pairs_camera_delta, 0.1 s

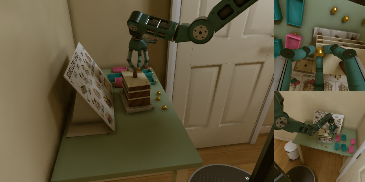R 9 -124 983, 1 87 49, -12 48 -87, 23, tips 0 -20 152, 17 10 152, -18 10 152. Base. Camera 1331, -1 -87 -49

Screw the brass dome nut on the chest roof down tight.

position x=-2 y=+1 z=+1 rotation rx=-0.3 ry=-24.4 rz=-13.8 grip=+1 thumb thumb_x=+0 thumb_y=+0 thumb_z=+0 index index_x=+1 index_y=+1 index_z=+0 middle middle_x=+0 middle_y=+0 middle_z=+0 | base forward=+0 left=+0 turn_left=+0.0
